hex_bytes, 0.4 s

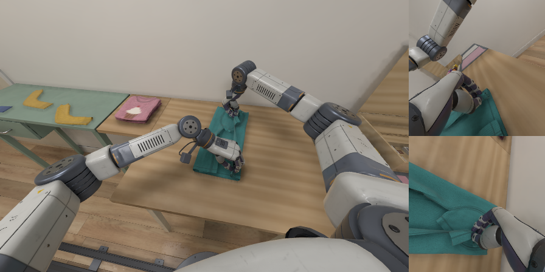R 153 448 579, 44 89 -11, -70 42 58, 0, tips 16 42 123, 21 56 126, 4 55 125, -13 51 122, -28 53 109. L 102 459 279, 31 95 -8, -91 32 25, 0, tips 16 -43 122, 21 -57 125, 5 -55 124, -13 -53 122, -27 -54 110. Base. Head -18 46. Camera 494, 0 72 69, 100 0 0

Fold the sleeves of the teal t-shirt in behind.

8218648538497F07FAFFF80380C7F98008008008008008008007F480080080080080783680F81F7F7802FFF800800800800800800800800800800800800800800800800800800800800
